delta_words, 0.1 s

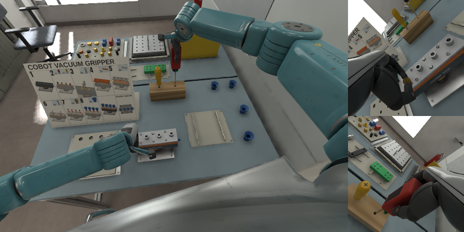R 9 424 603, -2 100 -1, -14 1 99, 35, tips 17 19 124, 24 69 125, 7 70 125. L -139 541 242, 0 100 0, 13 0 -99, 4, tips 18 -33 106, 18 -59 108, 6 -44 67. Base. Head -17 56. Camera 673, 0 83 56, 100 0 0

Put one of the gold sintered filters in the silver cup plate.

R left 1 up 1 near 1 tipaway 0 close 15t504543483i497479493m499480492 L right 47 away 19 tipaway 0 close 3t500498499i501504498m500500500 E501500
